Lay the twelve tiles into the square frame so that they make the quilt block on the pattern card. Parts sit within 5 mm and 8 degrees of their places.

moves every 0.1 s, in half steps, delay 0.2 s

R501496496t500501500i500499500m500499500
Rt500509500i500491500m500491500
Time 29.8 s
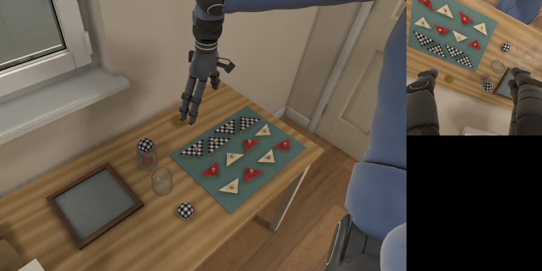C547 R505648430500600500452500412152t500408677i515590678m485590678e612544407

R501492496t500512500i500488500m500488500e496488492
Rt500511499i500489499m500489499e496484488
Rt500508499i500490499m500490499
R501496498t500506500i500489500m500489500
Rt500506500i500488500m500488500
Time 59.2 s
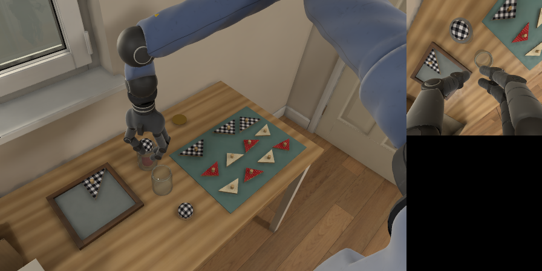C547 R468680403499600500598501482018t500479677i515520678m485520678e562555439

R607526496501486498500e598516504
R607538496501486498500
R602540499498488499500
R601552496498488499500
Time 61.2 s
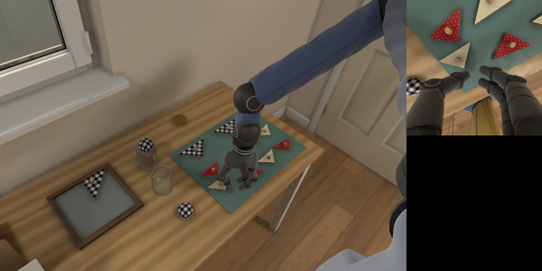C547 R538717401500600500599500511018t500479677i515520678m485520678e622571433

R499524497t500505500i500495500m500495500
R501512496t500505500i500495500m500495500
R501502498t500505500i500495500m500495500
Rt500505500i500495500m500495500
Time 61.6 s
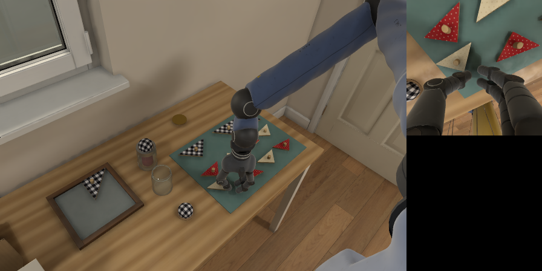C547 R537723401500600500599500511009t500484677i515516678m485516678e618573434

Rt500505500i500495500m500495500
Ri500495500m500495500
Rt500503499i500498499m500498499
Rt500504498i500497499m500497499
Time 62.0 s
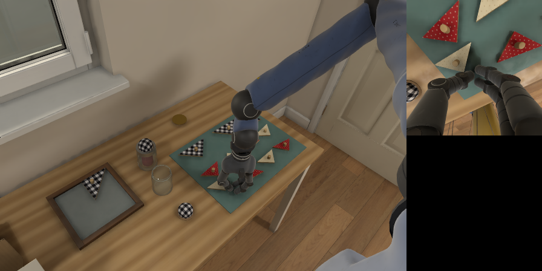C547 R537724401500600500599500511000t500490677i515510678m485510678e618573434

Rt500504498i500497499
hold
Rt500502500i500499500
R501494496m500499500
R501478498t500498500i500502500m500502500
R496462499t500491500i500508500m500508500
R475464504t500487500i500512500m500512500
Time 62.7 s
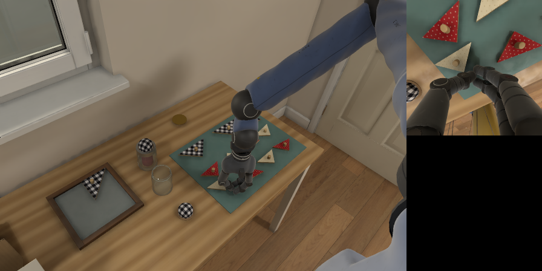C547 R537724401500600500599500511000t500493676i515507678m485507678e618573434

R454476510
R447488512t500494500
R456494510
R475496506
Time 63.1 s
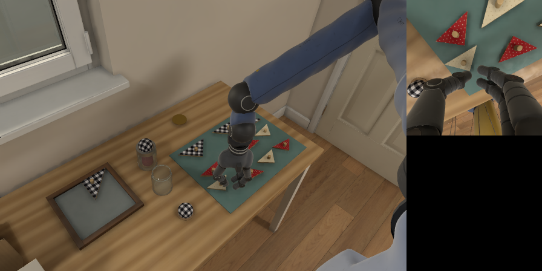C547 R532718403499600500599500511013t500481676i515517678m485517678e617572435

hold
hold
hold
hold
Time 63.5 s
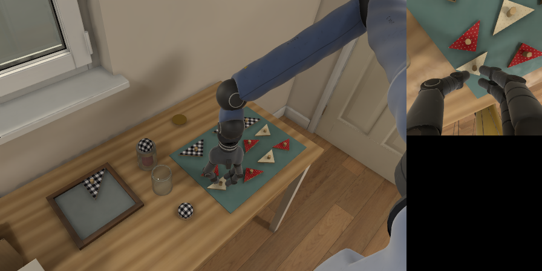C547 R527717405500600500599500511017t500479676i515519678m485519678e612572436

hold
R499498497
R499500497
hold
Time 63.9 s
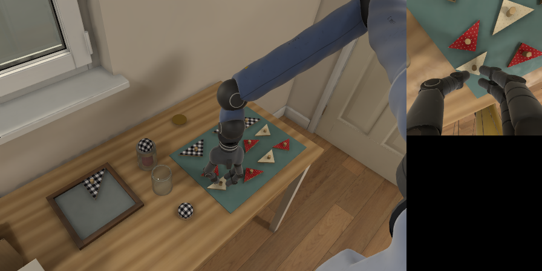C547 R527717405500600500599500511017t500479676i515519678m485519678e612572436

hold
hold
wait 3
R501510496
R503524497t500503500i500496500m500496500
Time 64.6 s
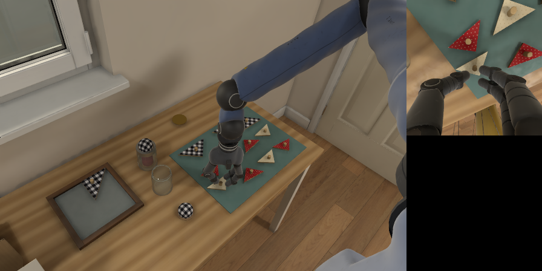C547 R526718405500600500599500511017t500479676i515519678m485519678e611572436

R503528497t500504500i500495500
R501522496t500504500i500495500m500496500
R501510498t500504500i500495500m500495500
Rt500504500i500495500
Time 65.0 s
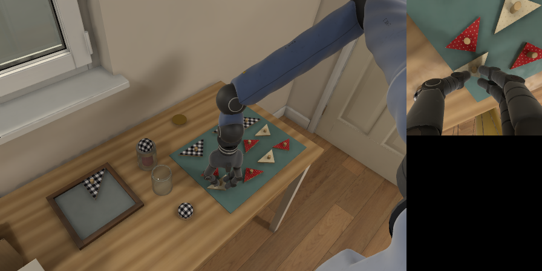C547 R527722405500600500599500511012t500482676i515516678m485517678e609574436

Rt500501500i500499500m500495500
Rt500499500i500501500m500495500
R501500498m500495500
Rt500502500i500498500m500500499
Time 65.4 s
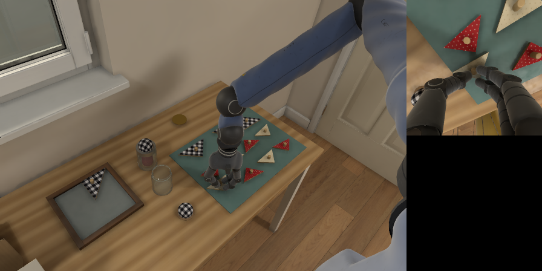C547 R527723405500600500599500511006t500484677i515513679m485512678e609574436

Rt500504499i500496499m500499499
Rm500500499
Ri500495499
Ri500496499
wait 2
R501480498
R497458497
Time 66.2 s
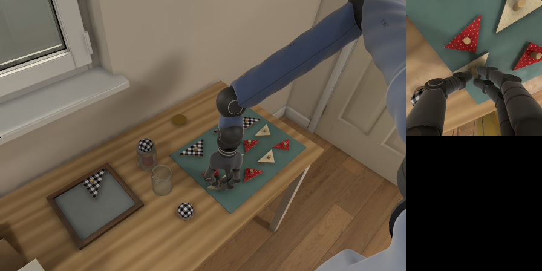C547 R527723405500600500599500511003t500485676i515513678m485508677e609574437

R482430498500506500500
R463412498500514500500
R446404498498524499500
R431404498498530499500e459474507
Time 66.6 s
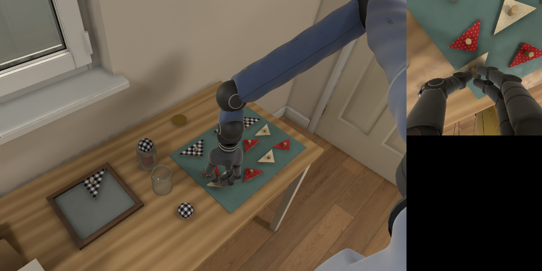C547 R525716405499600500600500509003t500485676i515513679m485508677e611572436

R420410498501534498500e443474512
R413418500501536498500e430474512
R408428498501538498500e422478511
R403438499501538498500e412478510
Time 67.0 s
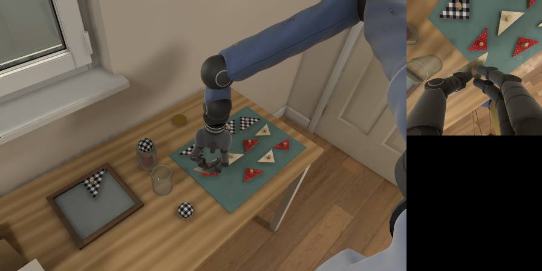C547 R512697405499600500599501489003t500485676i515513678m485508677e605567438

R399452497501540498500e408482509
R397462499500540500500e408488502
R399472497500540500500e408494498
R399480497500540500500e406490496
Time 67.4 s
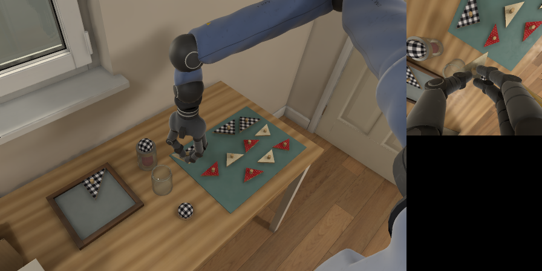C547 R492684406500600500592500462003t500485676i515513679m485508677e587563440

R399486497502538501500e409494494
R401490498502538501500e412500491
R398492497502540501500
R398498497502540501500e405492482
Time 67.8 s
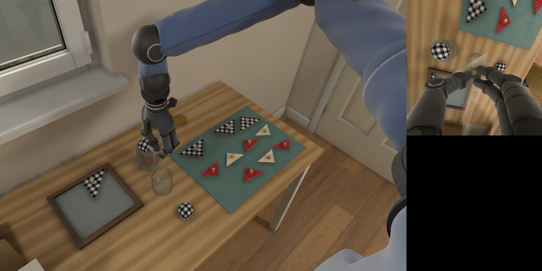C547 R471681407500600500578500437003t500485676i515513679m485508677e566561440

R396508496501540503500e402484477
R395516498501540503500e403496473
R399536499502538501500
R410558499500538500500
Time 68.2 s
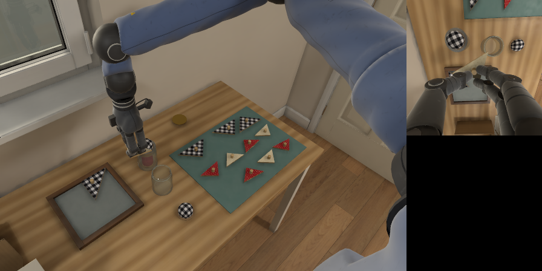C547 R449681407500600500556500417003t500485676i515513679m485508677e545559436

R429578499501536503500
R450596498501534503500
R465604497501530503500e453566476
R473598497501524503500e463566477
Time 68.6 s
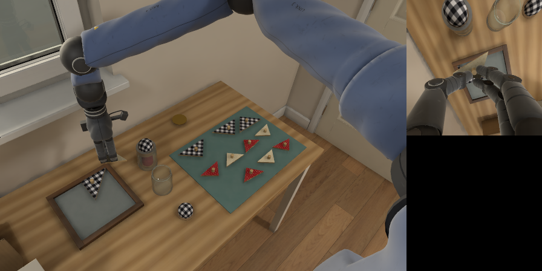C547 R429692408501600499531499405003t500485676i515513678m485508677e526566430

R484578497503514503500e482568483
R495554496501506503500e495554490
R501528498501502503500e499528496
hold
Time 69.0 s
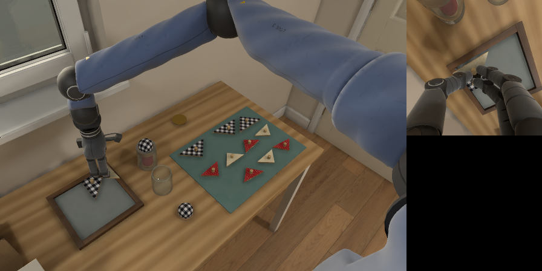C547 R422712408501600500514500401003t500485676i515513679m485508677e518579425

R503496499
hold
hold
hold
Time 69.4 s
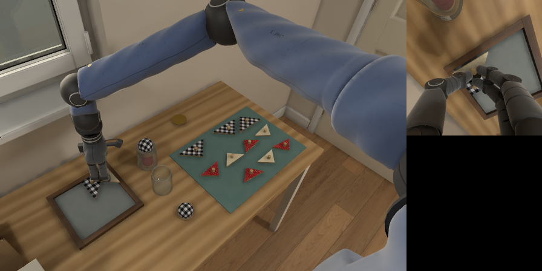C547 R422716408500600500513500401003t500485676i515513679m485508677e518582425

Ri500495498
R503496499
hold
hold
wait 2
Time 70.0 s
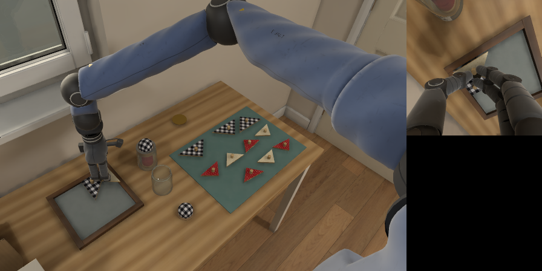C547 R423716408500600500513500401003t500485676i515513678m485508677e518582425

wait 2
R501504498500504500500
R499512497500506500500
R499516497
R499512496
R501512496
R501510498
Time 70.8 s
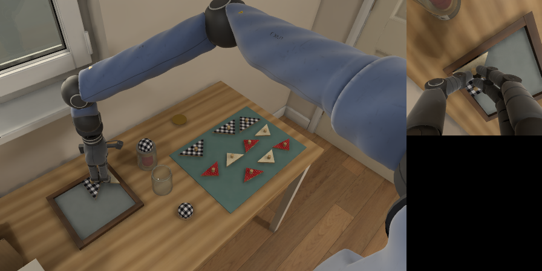C547 R422719409500600500510500401003t500485676i515513678m485508677e518584424

R499506502
R498504506
R498504506
R500504500
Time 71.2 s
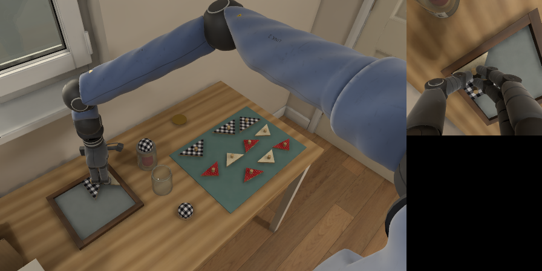C547 R422721409500600500510500401003t500485676i515513678m485508677e517585424

hold
hold
Rt500502499i500497499
Rt500501500i500499500
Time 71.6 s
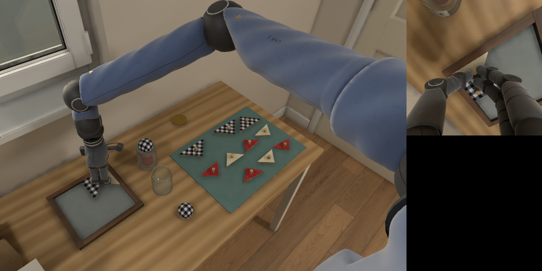C547 R422722410500600500510500401003t500485676i515513678m485508677e517586424

Rt500499500i500501500m500501500
Rt500498500i500502500m500503500
Rt500496500i500504500m500504500
Rt500496500i500504500m500504500
hold
Rt500497501i500503501
Rt500497501i500503501
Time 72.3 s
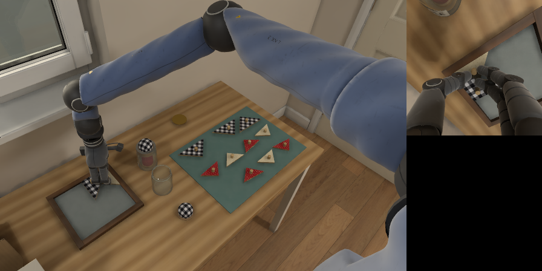C547 R422722410500600500511500401009t500482676i515516678m485513677e517586424

Rt500497501i500503501
Rt500497501
Ri500503501
hold
R501496498
R501480498
R503456499t500496501i500504501m500504501
R508424501500496500500t500499500i500502500m500505501
R516402503500492500500t500501500i500500499m500505501e523446519
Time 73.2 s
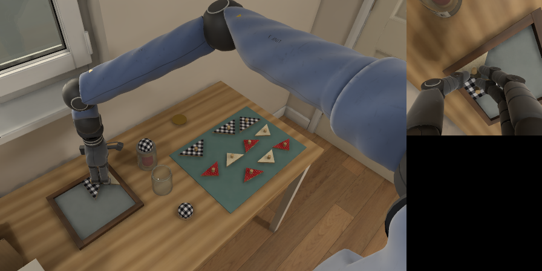C547 R422721410500600500511500401014t500479677i515519679m485513677e517585424

R520390505500488500500e529438520
R523390506501484498500e528442518
R538398511499484497500m500501500e543446521
R555404519499482497500m500501500e555444525
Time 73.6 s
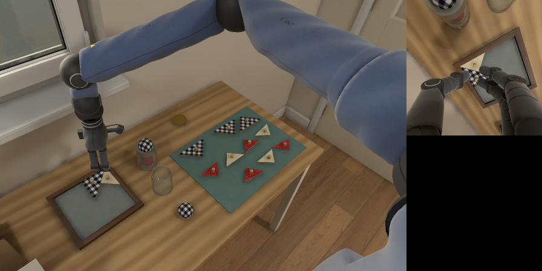C547 R425701411499600500517501401017t500479677i515520678m485518678e523574428

R575424528501482498500
R591446531501480498500
R600466534499480497500e588456526
R604478536499478497500e592462523
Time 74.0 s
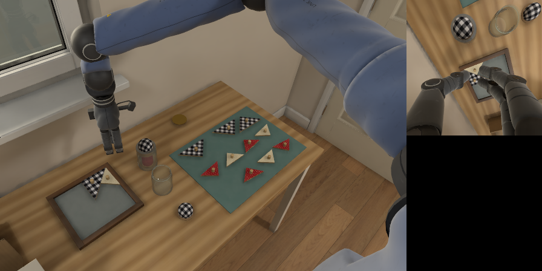C547 R437683415499600501530501404017t500479677i515519678m485519678e536563433

R606486536499478497500e599482521
R608494537499478497500e604500518
R608498537501476498500e603502514
R606500536500476500500e602502510
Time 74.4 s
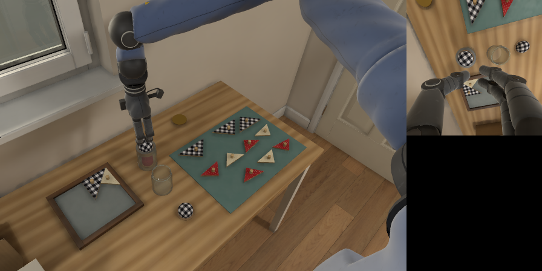C547 R459679423499600500544500410017t500479677i515519678m485519678e557556438

R603504537500478500500e602506505
R605508538501478498500e605514502
R605516534501476498500e604524498
R600516534500476500500e597520493
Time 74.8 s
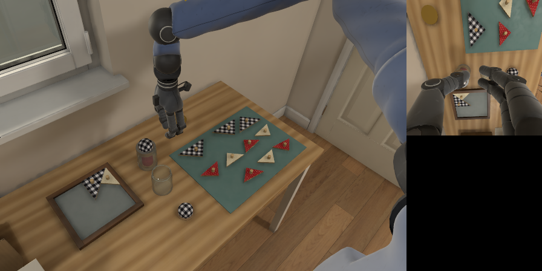C547 R482681430499600500559501419017t500479677i515519678m485519678e580556440

R602526535500476500500e599524489
R600530536501478498500
R598538534501478498500
R597540533500478500500
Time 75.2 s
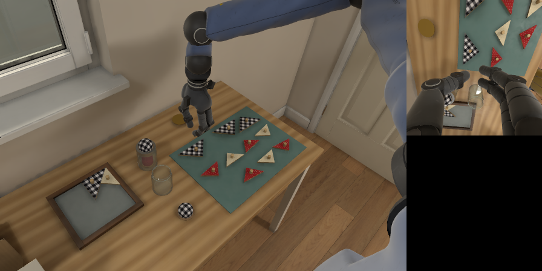C547 R503686438499600500572501431017t500479677i515519678m485519678e602560438

R597546533500480500500
R595546532500480500500
R595546532501480498500
R593546532502482501500e562508479
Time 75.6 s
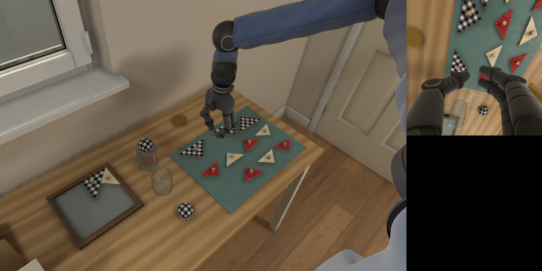C547 R524695445500600499582500443017t500479677i515519678m485519678e620565434

R593546532502484501500
R593548532502484501500
R591548531500486500500
R579544527500488500500
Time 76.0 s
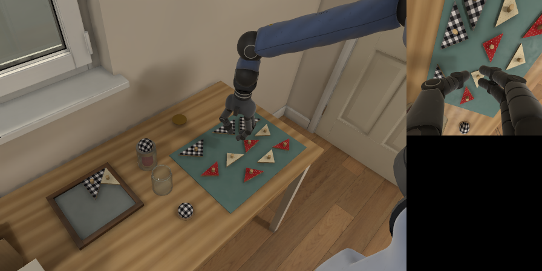C547 R543706452500600500589500454017t500479677i515520678m485519678e634567429

R557540518
R531534508502496501500
R510518501
hold
